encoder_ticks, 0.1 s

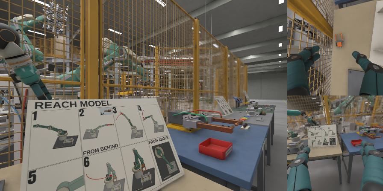R joints 15 42 41 109 -65 84 -132, 407 -351 285, 51 85 -11, 85 -52 -4, 126, tips 0 -75 146, 12 74 147, -12 74 147. L joints 121 104 -115 91 100 -51 66, 527 550 252, 55 5 -83, -43 -84 -33, 85, tips 0 54 146, 12 -48 147, -12 -48 147. Torso joints 472. Base. Head 20 0. Camera 192 31 277, 94 34 0, 34 -94 0
2217,2522,2519,3286,1308,3006,545,126,0,-75,146,12,74,147,-12,74,147,3429,3235,738,3082,3191,1466,2801,85,0,54,146,12,-48,147,-12,-48,147,472,0,0,2048,2275,2048

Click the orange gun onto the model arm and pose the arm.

2216,2521,2518,3285,1307,3007,543,126,0,-75,146,12,74,147,-12,74,147,3372,3150,700,2957,3343,1479,2749,80,0,49,146,12,-48,146,-12,-49,147,473,0,0,2048,2275,2048
